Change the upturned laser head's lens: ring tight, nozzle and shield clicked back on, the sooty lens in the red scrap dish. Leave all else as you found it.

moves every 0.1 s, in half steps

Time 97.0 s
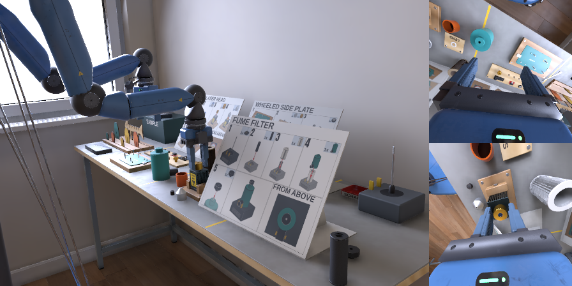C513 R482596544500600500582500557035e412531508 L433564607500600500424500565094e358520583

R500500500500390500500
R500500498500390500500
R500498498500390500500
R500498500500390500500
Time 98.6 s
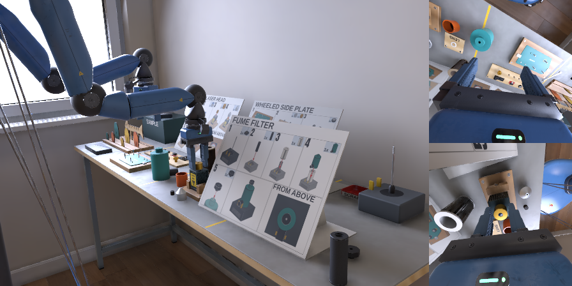C513 R483596544500600500415500447035e412531508 L433564607500600500424500565094e358520583

hold
R500500500500500500500
R500500500
hold
hold
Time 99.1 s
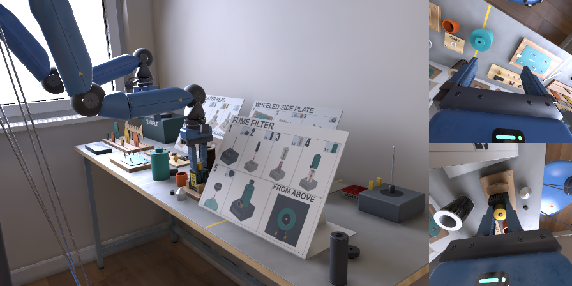C513 R482596544500600500416500446026e411531508 L433564607500600500424500565094e358520583

R500500500500546500500
R500500500500592500500
R500500500500608500500
R500500500500610500500
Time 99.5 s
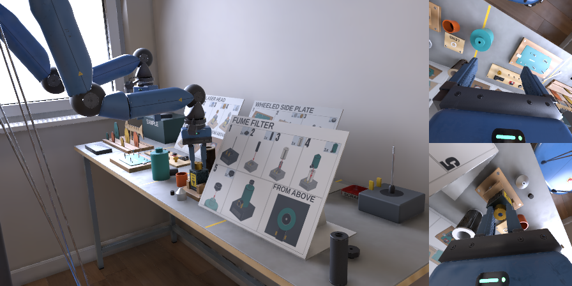C513 R482596544500600500400500498026e411531508 L433564607500600500424500565094e358520583

R500500500500610500500
R500500500500610500500
R500500500500610500500
R500500500500610500500
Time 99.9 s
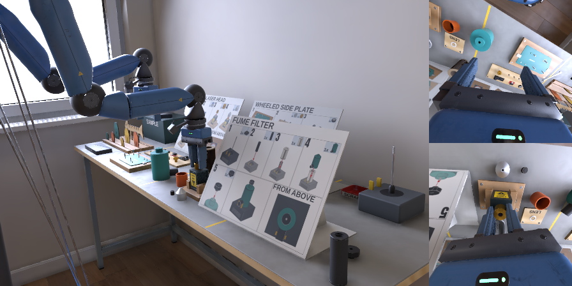C513 R482596544500600500431500572026e412531508 L433564607500600500424500565094e358520583

R500500500500610500500
R500500500500610500500
R500500500500610500500
R500500500500610500500
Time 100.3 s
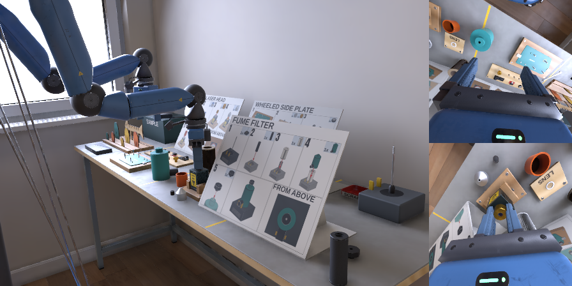C513 R482596544500600500507500600026e412531508 L433564607500600500424500565094e358520583

R500500500500610500500
R500502500500610500500
R500502500500612500500
R500502500500610500500
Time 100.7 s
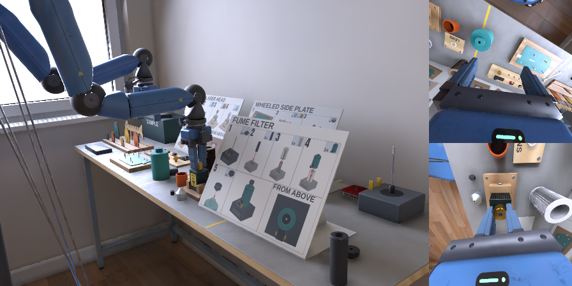C513 R482596544500600500579500562026e412531508 L433564607500600500424500565094e358520583

R500502500500610500500
R500502500500610500500
R500502500500610500500
R500502500500610500500
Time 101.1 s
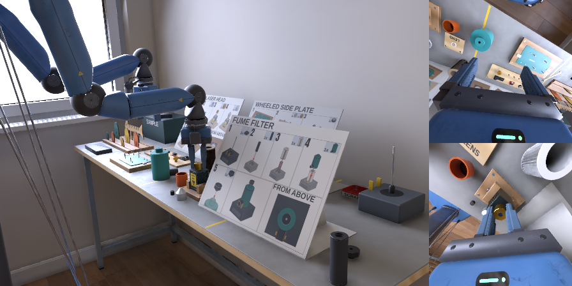C513 R482596544500600500599500483026e412531508 L433564607500600500424500565094e358520583

R500502500500610500500
R500502500500602500510
R500502500500564500509
R500502500500524500500
